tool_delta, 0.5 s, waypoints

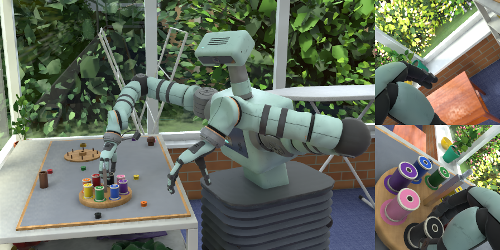R -272 569 1473, 2 100 -3, -37 -2 -93, 22, tips 13 21 104, 20 56 105, 5 55 105. L 6 422 1029, 0 100 0, 92 0 40, 81, tips 13 10 103, 18 -89 104, 3 -90 105. Base. Camera 634, 0 25 97, 100 0 0

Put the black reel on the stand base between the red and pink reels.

R500500499500500500506t500497500i500503500m500503500 L500500500500500500500 B500500500
